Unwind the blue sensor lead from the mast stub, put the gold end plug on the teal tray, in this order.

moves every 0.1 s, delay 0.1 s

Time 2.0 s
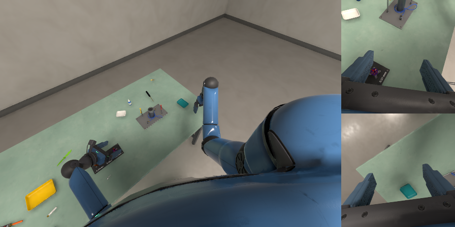C556 R553678378500600500406500465094e550644302 L416687316535567565588500452094e452653221

hold
B502500502
B507498509
B513497518
B519496526
B524495533
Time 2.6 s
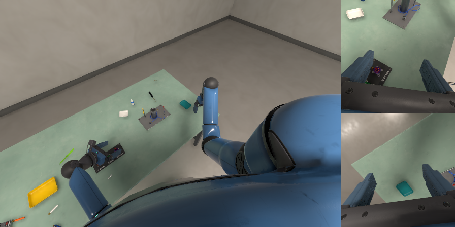C556 R553677378500600501406500465094e550644301 L416687316535567565588500452094e451653221

B529494538
B532493543
B534493545
B534493546
B534494546
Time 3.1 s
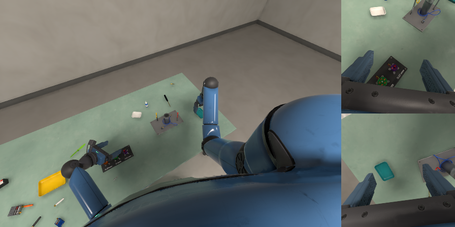C556 R553678378500600500406500465094e549644302 L416687316535567565588500452094e451653221

B531494543
B528495538
B524495532
B518496525
B512497517
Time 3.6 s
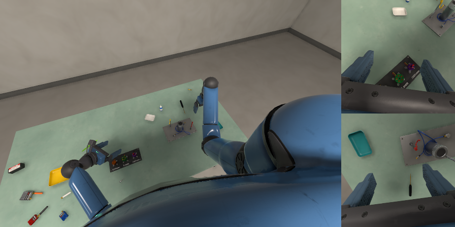C556 R554678378500600500406500465094e551644300 L416687315536567565588500452094e452653220

B506499508
hold
hold
hold
hold
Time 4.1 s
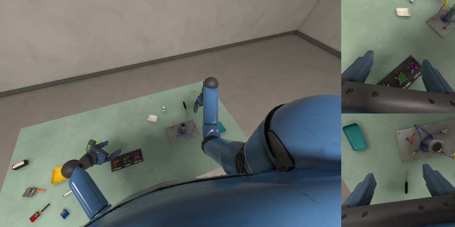C556 R553677378500600500406500465094e550644303 L416687316535567565588500452094e452653222

hold
R498502502500494500492
R497504501500488500477
R496505500500483500500
R494506501500478500460
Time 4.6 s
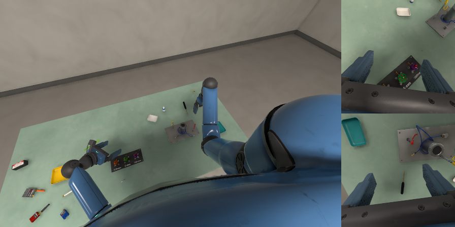C556 R552679378500600500413500450093e549644302 L416687316535567565588500452094e452653221

R493507502500473501460
R492509503499470501460
R492510503500468500473
R492510503500468500500
R492509503500468501500
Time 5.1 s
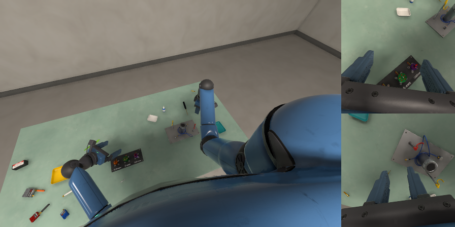C556 R547685380499600499461499408037e548644302 L416687316535567565588500452094e452653221

R491509503500468501500
R491510502500468501500
R492510502500468501500
R492509503500468501500
R492509503501468501497
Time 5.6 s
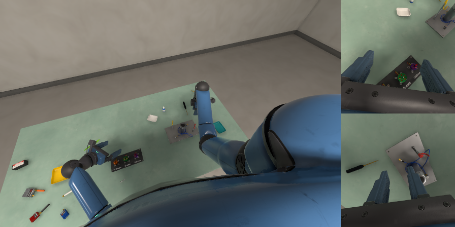C556 R543690382498600498516498401037e546644304 L416687316535567565588500452094e452653221

R492510503501468501500
R491510502500468501500
R491509502500468501500
R492512503501469501496
R493525501501477501500
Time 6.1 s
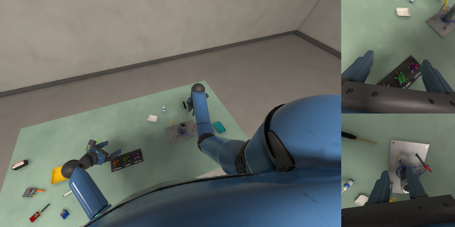C556 R538696383498600497570500429030e545643305 L416687316535567565588500452094e452653221

R494538498500486500500
R496542496500494500500
R497539497
R498533497
R499527497501500500497
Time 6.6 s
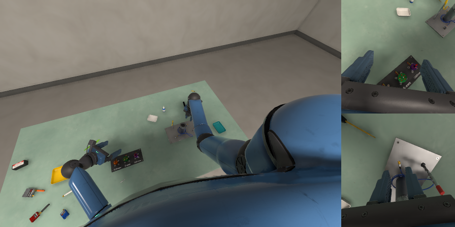C556 R536719382498600497579500438030e544643305 L416687316535567565588500452094e452653221

R499521497
R499516498
R499509499
R500502500
hold
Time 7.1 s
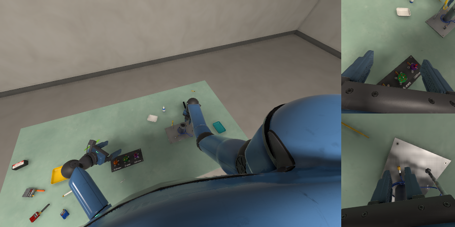C556 R536724381498600497579500438027e544642306 L416687316535567565588500452094e452653221

hold
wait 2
R499506498
R498513497
R498516497
R498515498
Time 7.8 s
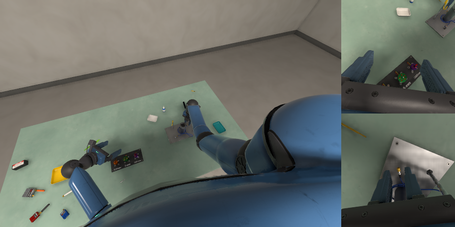C556 R535730380498600497579500438027e543642307 L416687316535567565588500452094e452653221

R499512499
R500509499
hold
R500501500
R500499500500500500473
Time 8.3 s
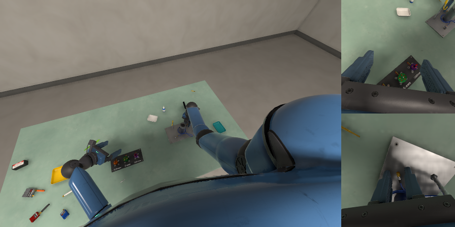C556 R535733380498600497579500438027e543641309 L416687316535567565588500452094e452653221

R500499500
hold
hold
hold
hold
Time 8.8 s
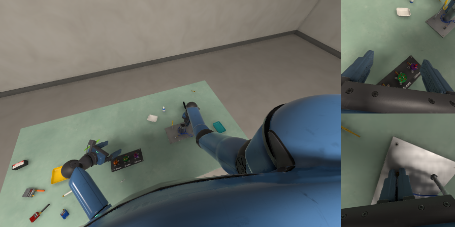C556 R535733380498600497579500438005e543641309 L416687316535567565588500452094e452653221

hold
hold
R500493500
R500485501
R500477500
R501470500
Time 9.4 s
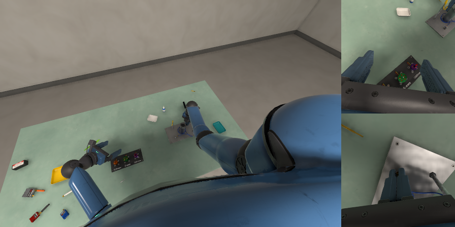C556 R535727380498600498579500438005e544642306 L416687316535567565588500452094e452653221

R502461500501500499500
R503455498503499497500
R506455494507499494500
R508457489512499491500
R511460482513499489500
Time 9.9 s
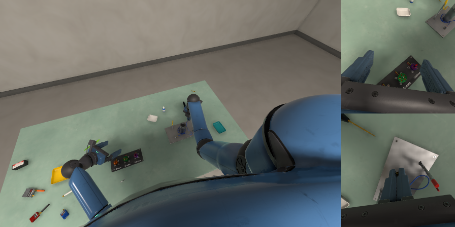C556 R537704378506599510580501440005e544648292 L416687316535567565588500452094e452653221

R512462476513499489500 L500499499
R508466468512497491500
R502469462510495492500
R492471462510493492500
R482471466510491493500
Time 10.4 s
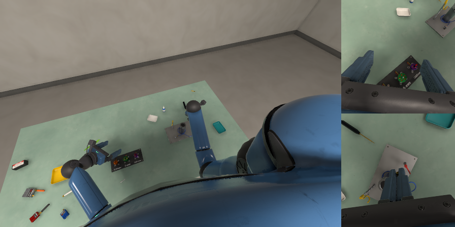C556 R540686362520593531583500444005e547653267 L416687316535567565588500452094e452653221

R473470473510488494500
R466470481510487494500
R461470493509486496500
R458470504507486498500
R461470517504487499500
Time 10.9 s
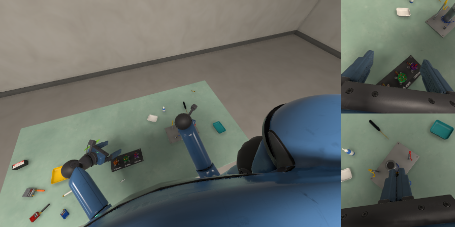C556 R523669352519583552594500465006e550653261 L416687316535567565588500452094e452653221

R466471528501489499500
R476473537500493500500
R488475543500496500500
R502479546501499500500
R515483545502503500500
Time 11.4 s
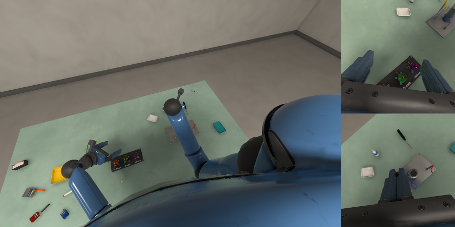C556 R511653373512582556598500479006e537650283 L416687316535567565588500452094e452653221

R530486537503507500500
R542488525503510499500
R549489507504512498500
R549489489505513498500
R539487472506512498500
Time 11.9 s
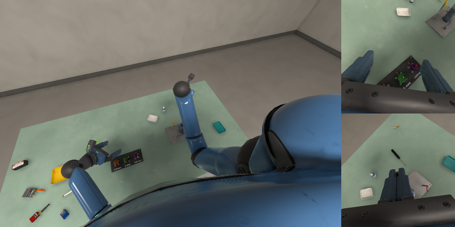C556 R530647383523579557593500463006e539649288 L416687316535567565588500452094e452653221

R526485460506509497500
R510487454505506496500
R497491453504503497500
R489501459504501498500
R485510466503499498500
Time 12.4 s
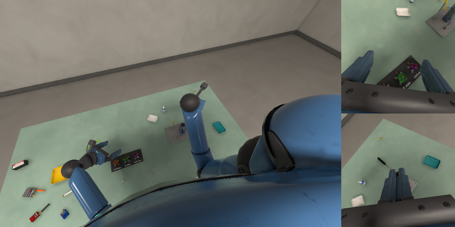C556 R538641362533571562588500453006e545653269 L416687316535567565588500452094e452653221

R483513474502497499500
R485512481501497499500
R491507490
R496503497500499500500
hold
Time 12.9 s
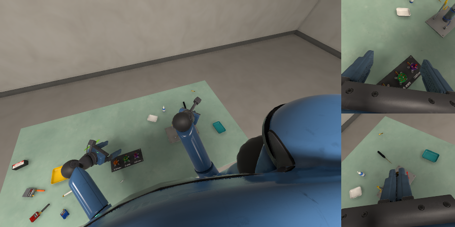C556 R531646351533568565590500456006e550653260 L416687316535567565588500452094e452653221

R500500500
R499500498
R490504493500498500500
R480507487501495500500
R470508481501492500500
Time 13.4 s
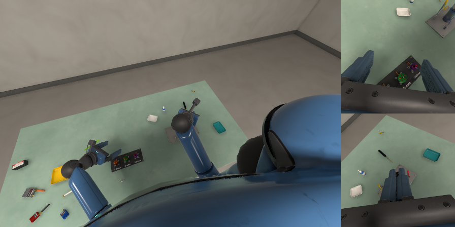C556 R526648348530568567591500459006e552653258 L416687316535567565588500452094e452653221

R462507478500490500500
R454506482500488500500
R449504490499486501500
R451499507498488501500
R457493524498492501500
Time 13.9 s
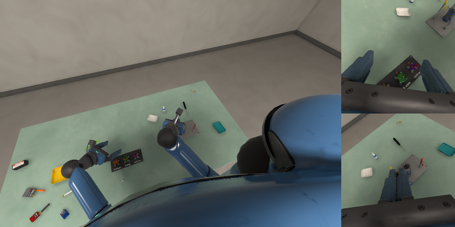C556 R504651341516568572598500478006e549653263 L416687316535567565588500452094e452653221

R471482536498497501500
R486470540498500501500
R499463538499502500500
R507460536499504500500
R511462537499505500500
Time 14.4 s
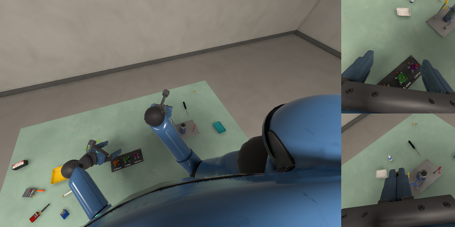C556 R495635362515571569598500479006e528649282 L416687316535567565588500452094e452653221

R513468540499505500500
R511482546499504501500
R509494550498502501500
R510501552497501501500
R513503551496501501500
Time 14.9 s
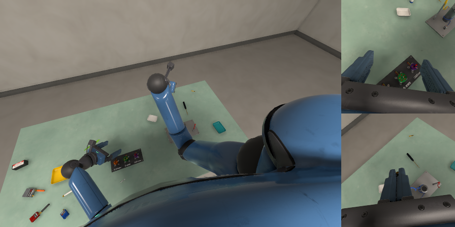C556 R501626388518574564596500473006e521639303 L416687316535567565588500452094e452653221

R519504548495501502500
R526505545495501502500
R533505541496502502500
R537505537497503502500
R540505534498504501500
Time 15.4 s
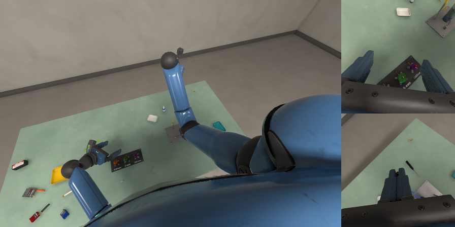C556 R514628411518580557595500470006e527630320 L416687316535567565588500452094e452653221

R543505531498505501500
R546506527499505501500
R549506523500506500500
R551505516500507500500
R553504509500507500500
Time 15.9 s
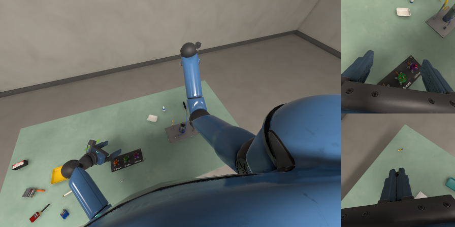C556 R542632427523582552591500459006e538625329 L416687316535567565588500452094e452653221

R552502500501506500500
R549500491501506500500
R542498484501506499500
R534497479501505499500
R525496478501504499500
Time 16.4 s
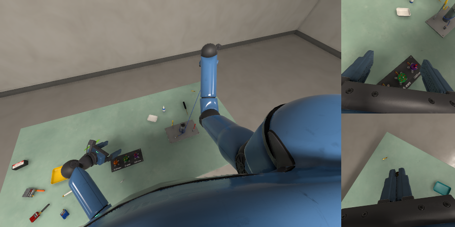C556 R565634423528583549587500450006e549629326 L416687316535567565588500452094e452653221

R517496480501503499500
R509497489
R503498497500501500500
hold
hold
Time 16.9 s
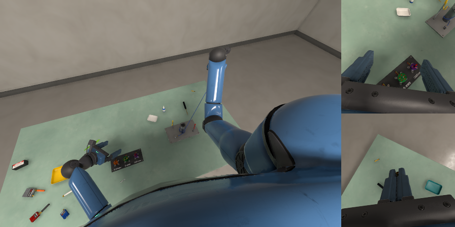C556 R572633416530583548585500447006e551631323 L416687316535567565588500452094e452653221

R499498500
hold
hold
hold
hold
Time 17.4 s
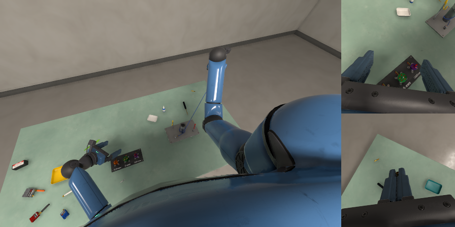C556 R572633416530583548585500447006e551631323 L416687316535567565588500452094e452653221

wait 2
R501497490502502499500
R503496479503504498500
R504495469503507498500
R505495460504509497500
R505494454505511495500
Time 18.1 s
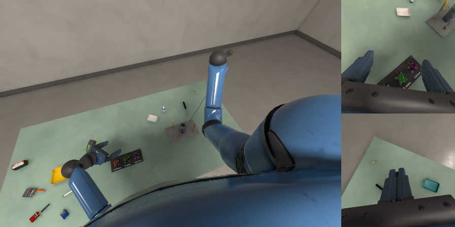C556 R574631406536579549580500440006e550638314 L416687316535567565588500452094e452653221

R504494449506513494500
R503492448507514492500
R502491447507514491500
R498492447507514491500
R494494447507513491500
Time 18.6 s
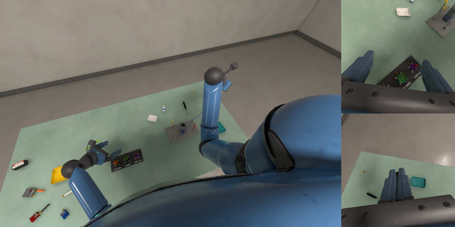C556 R576627378558567547563500423006e545648294 L416687316535567565588500452094e452653221

R488496448506510491500
R482497450505508491500
R473499456504503492500
R465500463503498494500
R457501473502493496500
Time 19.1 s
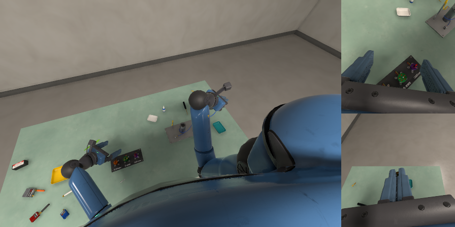C556 R564625350573550547554500416006e544653271 L416687316535567565588500452094e452653221

R451502482502488497500
R448503488501485499500
R448504492500483500500
R449506492499482500500
R450509489499481501500
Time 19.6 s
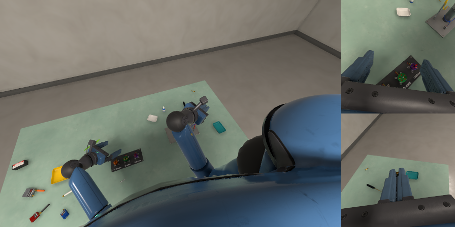C556 R539627343560547565573500432006e547653265 L416687316535567565588500452094e452653221

R451512488498481502500
R453515488496481502500
R456517486495482503500
R460519484494482503500
R464520484493482503500
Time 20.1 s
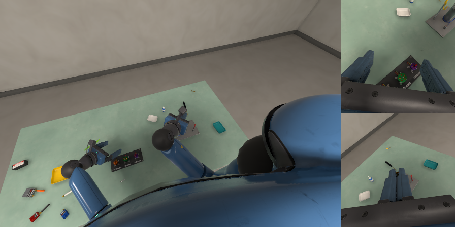C556 R511635335531554578593500464006e550653263 L416687316535567565588500452094e452653221

R467519483493483503500
R470518483492483502500
R472517483491483502500
R472516483491483501500
R473515484492483501500
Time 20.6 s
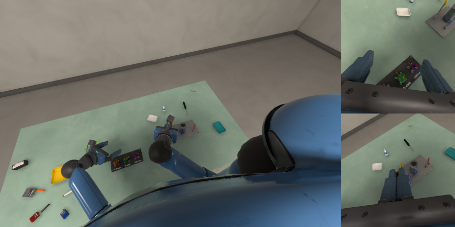C556 R496644327506565576600500492006e554653262 L416687316535567565588500452094e452653221

R476512485493484500500
R477509486493484500500
R479506488494485500500
R482503490496487500500
R485501492497490500500
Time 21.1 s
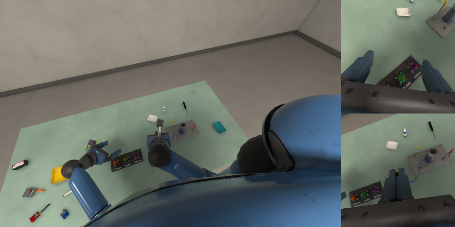C556 R483649320486574566598500521006e554653262 L416687316535567565588500452094e452653221

R489500494497492499500
R494500496498495499500
hold
hold
hold
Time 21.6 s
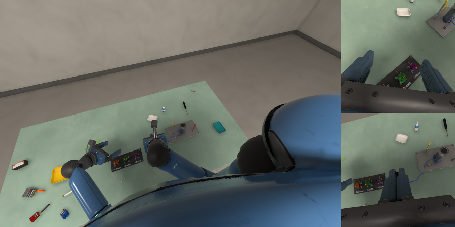C556 R479650317480576562595500531006e553653262 L416687316535567565588500452094e452653221

R495499497499496500500
R489499494498492500500
R484499492498488499500
R480499490498485499500
R477497489498483499500
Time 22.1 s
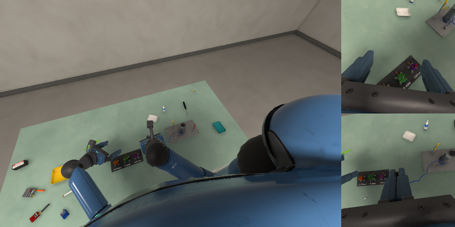C556 R473649314471578555588500547006e550653263 L416687316535567565588500452094e452653221

R475495489499482500500
R474492489499481500500
R474488491500482500500
R479477505501491502500
R487467520503501504500
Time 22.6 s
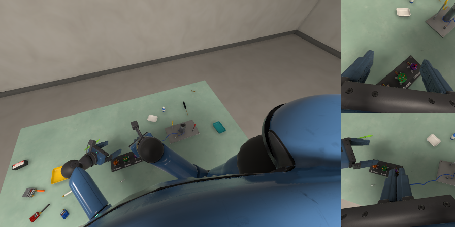C556 R459643311456578544571500571006e540652267 L416687316535567565588500452094e452653221

R499466528505510504500
R509470530506515504500
R515473529506517505500
R517475528507518504500
R518476528507518503500
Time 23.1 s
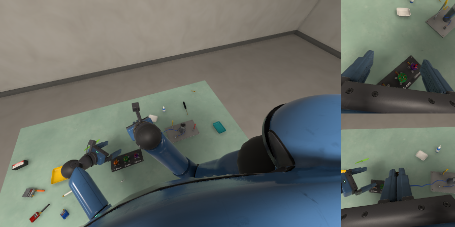C556 R464625328465568565588500547006e528650272 L416687316535567565588500452094e452653221

R519477528507518503500
R520477530506519502500
R520477534505519501500
R518477539504517501500
R515478544503515500500
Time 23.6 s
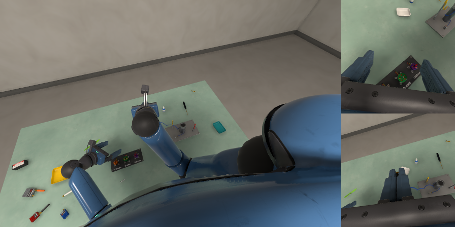C556 R474613345486561578598500518006e518646280 L416687316535567565588500452094e452653221

R509484549500511500500
R502490552497507500500
R498495554495503500500
R496499554495501500500
R498502553494501500500
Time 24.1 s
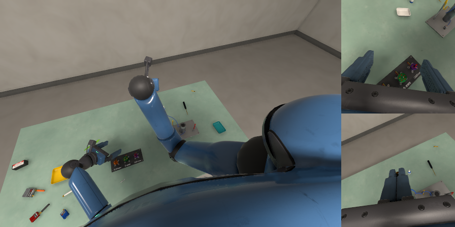C556 R475609374496565576600500505006e510637299 L416687316535567565588500452094e452653221

R501503553494501500500
R505504553494502500500
R508505553494502500500
R511506552494503500500
R514508550495503501500
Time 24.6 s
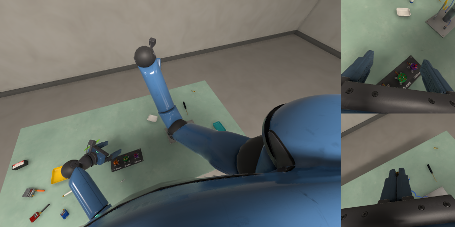C556 R479611407501575566600500499006e510624318 L416687316535567565588500452094e452653221

R519508548496504501500
R525507547496505501500
R531506543496505501500
R537506538497506500500
R543505533498507500500
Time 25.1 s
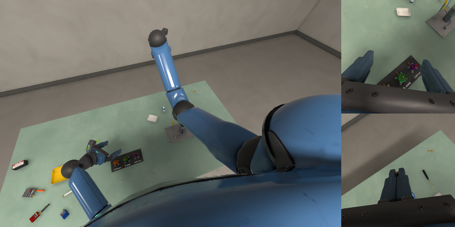C556 R496615431508580560599500488006e517613333 L416687316535567565588500452094e452653221

R547504528498507501500
R550503521499507501500
R552502516499507500500
R554501511499508500500
R555500507499508500500
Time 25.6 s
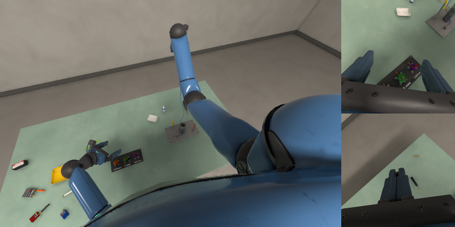C556 R522616441515581557597500475006e530608340 L416687316535567565588500452094e452653221

R555501501499508500500
R555501496499508500500
R553502490500508500500
R550502486500508500500
R544501484499507500500
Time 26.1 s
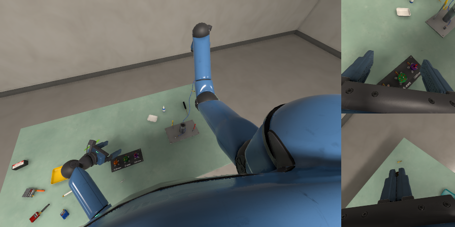C556 R554617437523582553591500459006e543612339 L416687316535567565588500452094e452653221

R537500483499506500500
R529501484500506500500
R523501486500505499500
R513501492
hold
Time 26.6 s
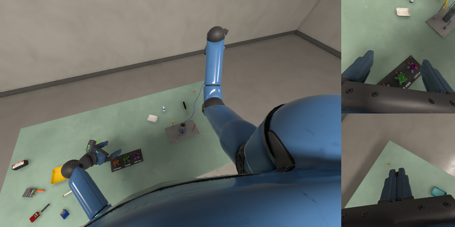C556 R567618430527582551588500453006e549617336 L416687316535567565588500452094e452653221

hold
hold
hold
hold
hold
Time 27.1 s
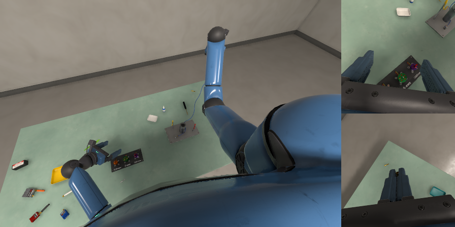C556 R567618430527582550588500453006e549617336 L416687316535567565588500452094e452653221

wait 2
R511499496500502500500
R524499492500505500500
R535499488500506500500
R542499486500507500500
R547499484500509500500
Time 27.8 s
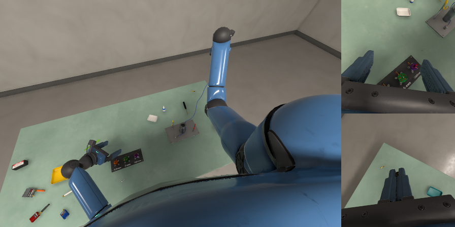C556 R581618426532582548584500445006e556618335 L416687316536567565588500452094e452653221

R550499483500509500500
R551499483500509500500
R550499482500510500500
R548501478500510500500
R545504473500510500500
